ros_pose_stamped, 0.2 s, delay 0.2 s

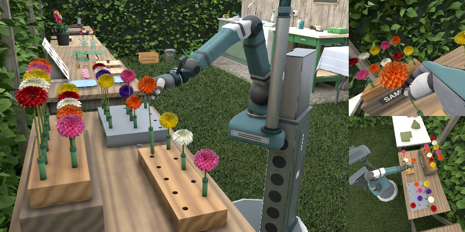R 252 630 232, -31 86 -41, 95 32 -5, 0, tips 16 38 125, 17 54 126, 6 43 68. Base. Camera -477 1546 581, 53 -78 -34, -83 -56 1
pose: {position: {x: 0.2521, y: 0.6297, z: 0.2323}, orientation: {x: -0.501, y: -0.673, z: -0.300, w: 0.454}}
gripper: {position: 0.0000}
thumb: {thumb_x: 0.0157, thumb_y: 0.0382, thumb_z: 0.1246}
index: {index_x: 0.0165, index_y: 0.0538, index_z: 0.1261}
middle: {middle_x: 0.0064, middle_y: 0.0434, middle_z: 0.0683}
base: {forward: 0.0000, left: 0.0000, turn_left: 0.000}

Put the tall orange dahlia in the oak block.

pose: {position: {x: 0.2536, y: 0.6324, z: 0.2184}, orientation: {x: -0.500, y: -0.673, z: -0.300, w: 0.454}}
thumb: {thumb_x: 0.0167, thumb_y: 0.0430, thumb_z: 0.1233}
index: {index_x: 0.0174, index_y: 0.0487, index_z: 0.1242}
middle: {middle_x: 0.0064, middle_y: 0.0434, middle_z: 0.0687}
